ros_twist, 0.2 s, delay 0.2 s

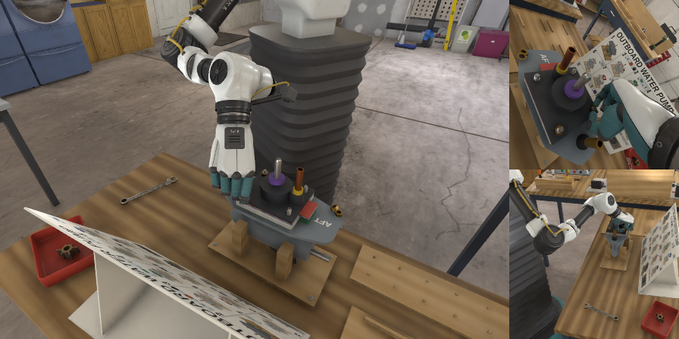R 417 -461 192, 0 -1 -100, 91 -42 0, 2, tips 17 34 107, 18 60 108, 6 43 74, -10 40 66, -21 39 59. Base. Camera 781 -631 562, -70 38 -61, 47 88 1

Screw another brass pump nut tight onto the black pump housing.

twist: {linear: {x: 0.004, y: -0.002, z: 0.000}, angular: {x: -0.03, y: -0.03, z: -0.93}}
gripper: {position: 0.000}
thumb: {thumb_x: 0.004, thumb_y: 0.058, thumb_z: -0.034}
index: {index_x: 0.007, index_y: -0.053, index_z: -0.037}
middle: {middle_x: 0.001, middle_y: -0.001, middle_z: -0.017}
ring: {ring_x: 0.000, ring_y: 0.000, ring_z: -0.016}
little: {little_x: -0.001, little_y: 0.000, little_z: -0.011}
cmd_vel: {linear: {x: 0.000, y: 0.000}, angular: {z: 0.00}}
